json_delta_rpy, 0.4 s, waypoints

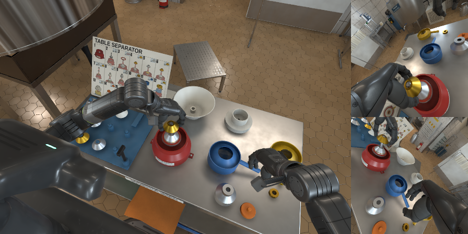R 398 -329 194, 1 0 -100, 86 50 1, 26, tips 15 26 124, 24 67 125, 7 67 125, -10 41 66, -21 40 59. L 471 -3 173, -3 -2 -100, -71 70 1, 55, tips 15 -10 125, 24 -81 126, 6 -80 125, -10 -41 62, -22 -40 56. Base. Camera 62 -188 810, 56 23 -79, 39 -92 1

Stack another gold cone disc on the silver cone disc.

{"right": {"position": {"x": 0.0, "y": 0.1, "z": 0.0}, "thumb": {"thumb_x": -0.3, "thumb_y": 0.3, "thumb_z": -0.5}, "index": {"index_x": 0.8, "index_y": 1.0, "index_z": 0.1}, "middle": {"middle_x": 0.0, "middle_y": 0.1, "middle_z": -0.2}, "ring": {"ring_x": 0.0, "ring_y": 0.0, "ring_z": -0.8}, "little": {"little_x": 0.3, "little_y": -0.1, "little_z": -0.6}}, "left": {"position": {"x": 0.0, "y": -0.2, "z": -42.3}, "grip": 0.42, "thumb": {"thumb_x": 0.0, "thumb_y": -2.8, "thumb_z": 0.0}, "index": {"index_x": -0.1, "index_y": 1.4, "index_z": 0.0}, "middle": {"middle_x": 0.0, "middle_y": 1.7, "middle_z": -0.3}, "ring": {"ring_x": -0.1, "ring_y": -0.2, "ring_z": 0.5}, "little": {"little_x": 0.3, "little_y": -0.1, "little_z": 0.0}}, "base": {"forward": -0.1, "left": 0.0, "turn_left": 0.0}}
